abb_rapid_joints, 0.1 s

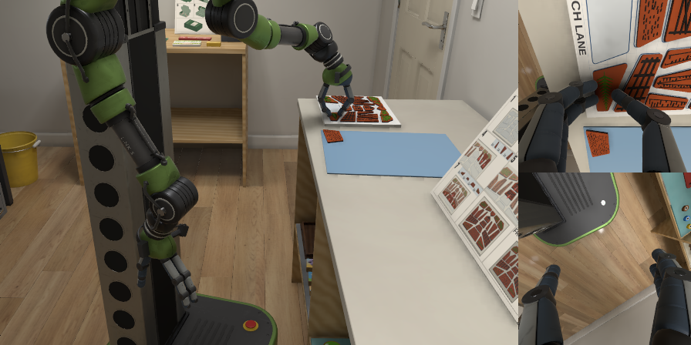R joints 2 -26 58 8 -63 13, 57 -218 650, 12 -9 -99, 94 -32 14, 126, tips 0 -75 146, 12 74 147, -12 74 147. L joints 59 -7 88 36 -59 114, 315 505 852, 0 0 -100, 99 12 0, 18, tips 0 18 145, 12 -19 146, -12 -16 146. Torso joints 804. Base. Camera 477 -991 1347, -24 87 -43, 96 27 1
T_ROB_R: MoveAbsJ [1.6,-26.0,57.6,7.8,-63.2,12.7], vmax, fine, tool0;
T_ROB_R: g_MoveTo 126.1;
T_ROB_R: Set_thumb [0.0,-74.9,145.6];
T_ROB_R: Set_index [11.5,73.7,146.7];
T_ROB_R: Set_middle [-11.5,73.7,146.7];
T_ROB_L: MoveAbsJ [59.2,-7.3,87.9,36.4,-59.2,114.4], vmax, fine, tool0;
T_ROB_L: g_MoveTo 18.4;
T_ROB_L: Set_thumb [0.0,18.4,144.6];
T_ROB_L: Set_index [11.5,-18.7,146.1];
T_ROB_L: Set_middle [-11.5,-15.6,146.0];
Set_torso [803.6];
Set_base [0.0,0.0,0.0];

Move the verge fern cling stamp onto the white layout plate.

T_ROB_R: MoveAbsJ [1.0,-26.0,57.7,8.2,-63.2,13.1], vmax, fine, tool0;
T_ROB_R: Set_index [11.5,73.6,146.8];
T_ROB_R: Set_middle [-11.5,73.6,146.8];
T_ROB_L: MoveAbsJ [59.2,-7.1,87.1,36.6,-58.7,114.0], vmax, fine, tool0;
T_ROB_L: g_MoveTo 3.6;
T_ROB_L: Set_thumb [0.0,15.4,143.5];
T_ROB_L: Set_index [11.5,-15.7,145.0];
T_ROB_L: Set_middle [-11.5,-13.5,144.9];
Set_base [0.1,-0.2,0.0];
